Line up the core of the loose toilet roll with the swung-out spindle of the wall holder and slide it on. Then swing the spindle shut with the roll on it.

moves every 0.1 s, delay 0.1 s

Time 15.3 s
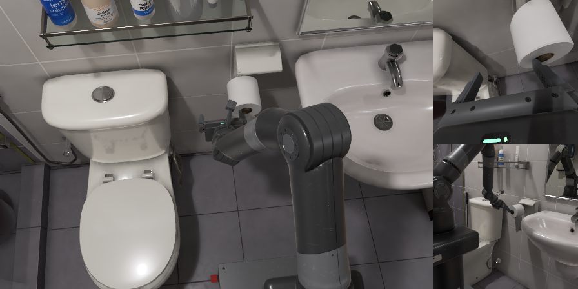C567 R502789401492565576599499511110e543662327

R518500503501494501500
R525501502501491500500e535500503
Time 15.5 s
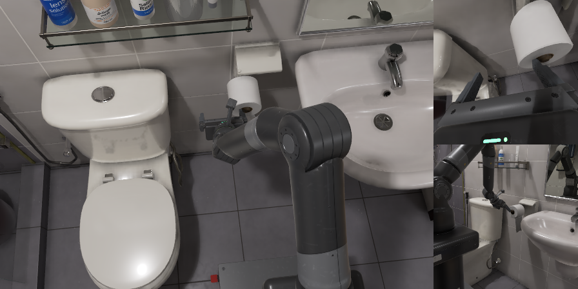C567 R503789401491565576599500512110e544662327

R528500504500490500500e540501502
R530500507500489500500
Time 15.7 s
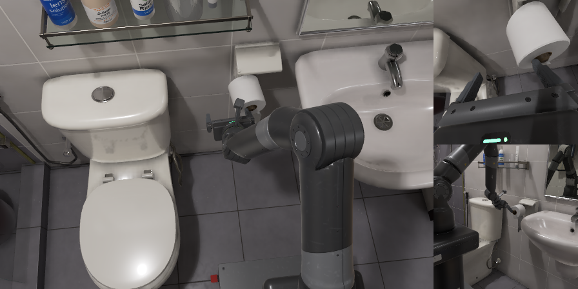C567 R509789402487564575598500518110e551662327

R529499510500488500500
R528499515500488501500
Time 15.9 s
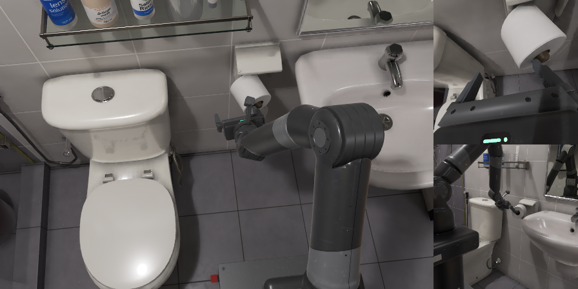C567 R515790403481565574597500525110e559662328

R525500518500489501500
R520500519500489500500
